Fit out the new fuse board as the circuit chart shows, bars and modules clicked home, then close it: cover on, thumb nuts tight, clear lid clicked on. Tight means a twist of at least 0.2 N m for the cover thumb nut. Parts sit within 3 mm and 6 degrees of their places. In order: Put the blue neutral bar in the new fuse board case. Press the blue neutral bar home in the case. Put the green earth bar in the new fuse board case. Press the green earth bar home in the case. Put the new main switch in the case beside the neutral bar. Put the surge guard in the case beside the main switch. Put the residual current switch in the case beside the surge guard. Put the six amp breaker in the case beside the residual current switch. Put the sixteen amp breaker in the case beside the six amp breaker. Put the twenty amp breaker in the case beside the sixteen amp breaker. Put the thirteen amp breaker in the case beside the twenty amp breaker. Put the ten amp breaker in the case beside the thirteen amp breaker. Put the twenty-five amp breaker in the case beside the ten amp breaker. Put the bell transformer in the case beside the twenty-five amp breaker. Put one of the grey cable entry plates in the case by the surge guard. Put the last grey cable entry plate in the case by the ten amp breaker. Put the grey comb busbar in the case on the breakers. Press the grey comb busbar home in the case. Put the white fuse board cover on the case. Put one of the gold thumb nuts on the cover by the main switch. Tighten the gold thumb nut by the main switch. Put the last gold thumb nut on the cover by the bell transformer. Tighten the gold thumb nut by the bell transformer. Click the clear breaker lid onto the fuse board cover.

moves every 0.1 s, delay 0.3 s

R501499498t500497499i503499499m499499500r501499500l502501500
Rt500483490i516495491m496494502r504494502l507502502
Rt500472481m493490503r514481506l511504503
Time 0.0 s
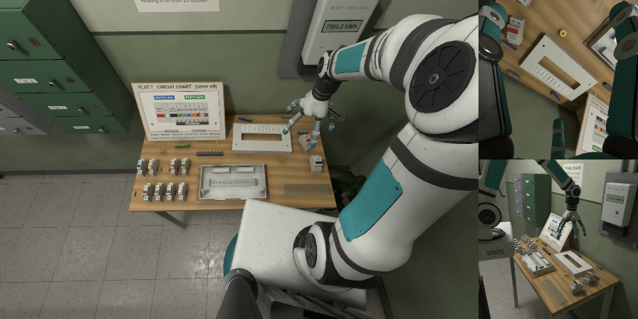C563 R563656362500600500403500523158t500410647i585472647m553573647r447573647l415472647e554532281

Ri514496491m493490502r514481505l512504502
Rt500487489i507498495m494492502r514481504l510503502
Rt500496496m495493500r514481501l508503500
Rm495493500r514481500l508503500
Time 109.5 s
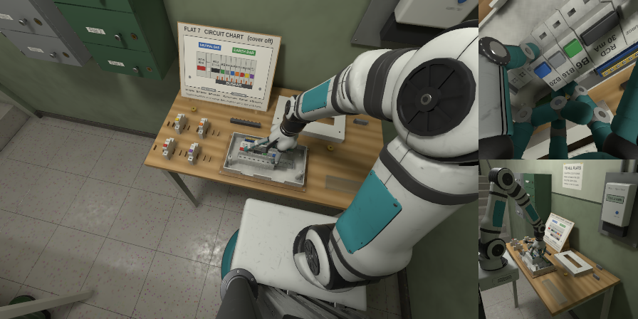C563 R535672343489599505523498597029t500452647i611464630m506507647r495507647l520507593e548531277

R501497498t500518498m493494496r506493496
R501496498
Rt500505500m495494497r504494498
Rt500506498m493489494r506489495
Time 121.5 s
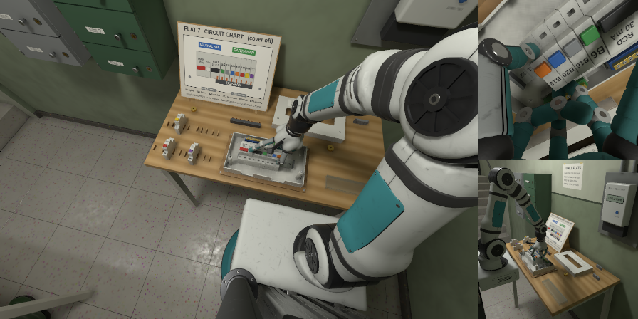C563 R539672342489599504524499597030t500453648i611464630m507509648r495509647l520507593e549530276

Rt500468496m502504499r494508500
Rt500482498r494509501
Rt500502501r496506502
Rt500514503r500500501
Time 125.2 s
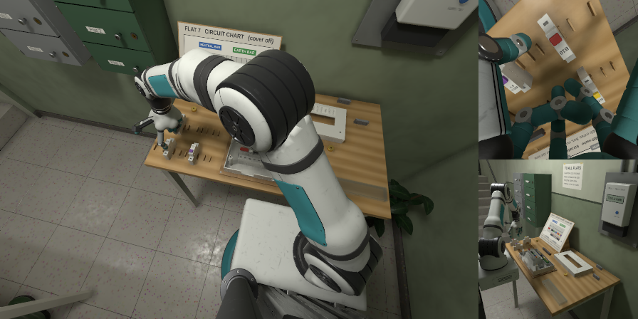C563 R434663356490599503523500597044t500441647i611464630m509513647r490513647l520507593e506552293

hold
hold
R501503500
R501508501
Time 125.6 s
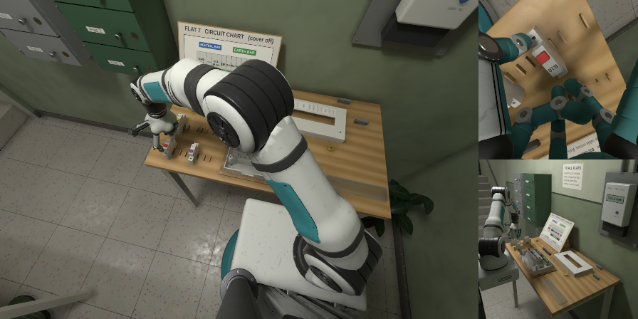C563 R430668357489599503523500597044t500441647i611464630m509513647r490513647l520507593e503556295

R501513501
R501514500
R501511498
R501506497
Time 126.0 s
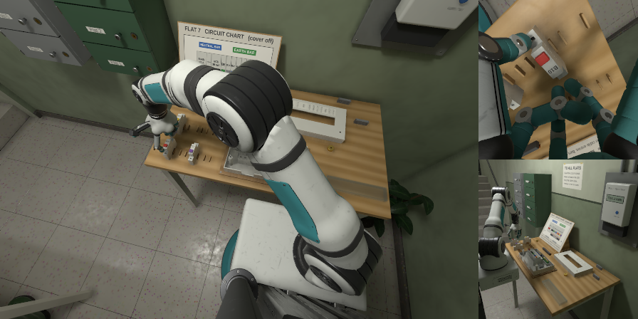C563 R430670357489599503523500597044t500441647i611464630m509513647r490513647l520507593e502557295

R501503497
hold
hold
hold
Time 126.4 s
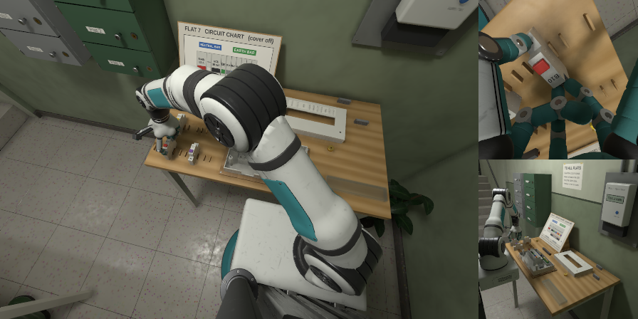C563 R430675357489599503523500597044t500441647i611464630m509513647r490513647l520507593e501559296

Rt500514500m494492499r506492499
hold
hold
Rt500506499
Rt500510499m496495497r506494496
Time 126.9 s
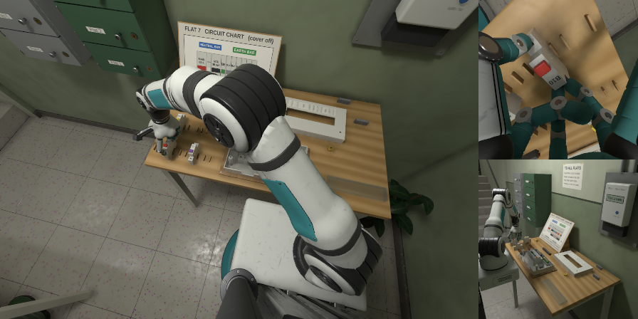C563 R430675357489599503523500597041t500443647i611464630m508512647r491512647l520507593e501559297

Rt500514498m494493495r508492493
Rt500518496m491490492r511490491
Rt500520495m489488490r512488490
Rt500522493m488486489r513486488
Rt500524491m487485487r513485487
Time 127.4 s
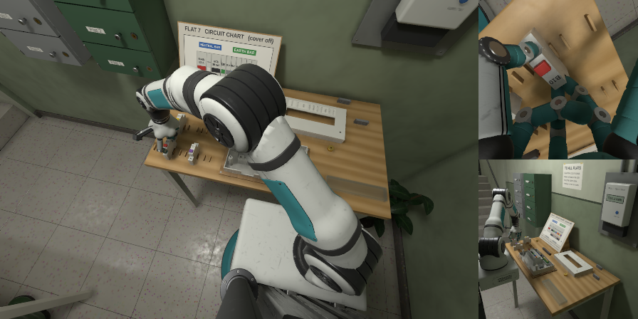C563 R430675357489599503523500597030t500452648i611464630m506508648r494508648l520507593e501559297

hold
hold
R501488499t500502500m497495497r503495497
R501475499t500504500m495492495r504492495
R502464499t500506501m493489493r506489493
